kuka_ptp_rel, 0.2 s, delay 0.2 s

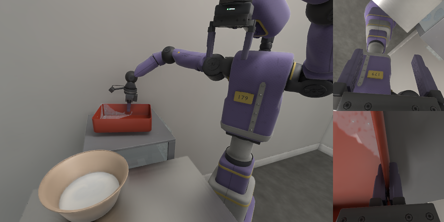R joints 28 104 -73 66 127 -48 1, 160 -575 140, 9 -9 -99, -74 -67 0, 3. L joints 145 -5 -112 53 146 -103 55, 324 -53 471, 0 0 -100, 0 -100 0, 68. Torso joints 418. Camera 724 60 486, -76 -52 -39, -57 82 4

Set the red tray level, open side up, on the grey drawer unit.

R: PTP_REL {A1 -0.04, A2 -1.10, A3 -0.38, A4 -1.27, A5 0.43, A6 0.23, A7 -0.66}
R: GRIP(0.1)
L: PTP_REL {A1 -0.01, A2 -0.16, A3 0.01, A4 -0.17, A5 0.02, A6 -0.06, A7 0.02}
